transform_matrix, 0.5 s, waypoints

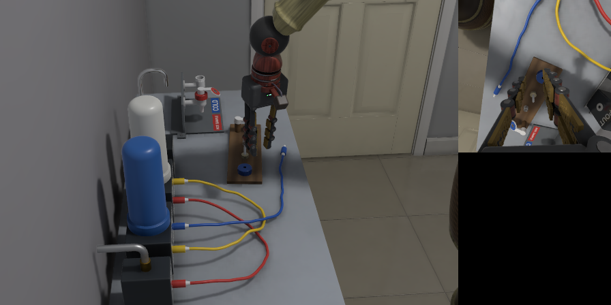R 545 -378 963, 0 -10 -99, 100 -4 1, 30. Camera 1125 622 1717, -37 -74 -56, -89 45 -1
matrix: 0.040 0.999 0.001 0.545 0.994 -0.040 -0.102 -0.378 -0.102 0.005 -0.995 0.963; gripper: 0.030

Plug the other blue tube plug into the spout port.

matrix: 0.451 0.892 -0.042 0.465 0.887 -0.453 -0.090 -0.424 -0.100 0.003 -0.995 0.950
